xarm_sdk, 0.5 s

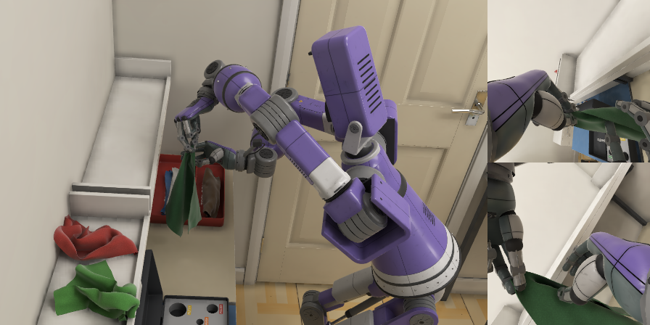R 553 -14 335, 68 74 0, 74 -68 0, 29, tips 15 25 124, 23 68 125, 6 69 125, -10 41 66. L 542 25 402, -26 54 -80, -72 -66 -21, 0, tips 15 -41 125, 25 -49 125, 6 -48 125, -10 -43 56. Base. Camera 242 1267 1305, 10 -80 -59, -98 -19 9
right.set_servo_cartesian([553.5, -13.8, 335.1, -30.4, -89.8, -102.2])
right.set_gripper_position(256)
right.move_thumb(14.8, 24.6, 124.2)
right.move_index(23.5, 68.3, 125.1)
right.move_middle(6.4, 68.5, 125.1)
right.move_ring(-10.4, 40.7, 65.7)
left.set_servo_cartesian([542.2, 25.0, 402.0, -165.4, 34.1, -39.2])
left.set_gripper_position(0)
left.move_thumb(15.3, -41.2, 124.8)
left.move_index(25.0, -49.1, 125.4)
left.move_middle(6.3, -48.1, 125.2)
left.move_ring(-10.0, -42.9, 55.5)
base.move(0.0, 0.0, 0.0)

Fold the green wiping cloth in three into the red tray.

right.set_servo_cartesian([568.7, -11.5, 332.7, 70.8, -89.8, -203.2])
right.set_gripper_position(252)
right.move_thumb(15.1, 25.1, 124.2)
right.move_index(23.5, 68.0, 125.1)
right.move_middle(6.4, 68.0, 124.6)
right.move_ring(-10.4, 40.7, 65.8)
left.set_servo_cartesian([542.2, 24.9, 402.1, -165.4, 34.1, -39.2])
left.move_thumb(16.6, -61.1, 116.8)
left.move_index(21.1, -39.5, 121.8)
left.move_middle(5.4, -40.2, 121.3)
left.move_ring(-9.9, -42.0, 56.1)
base.move(0.1, -0.2, 0.0)
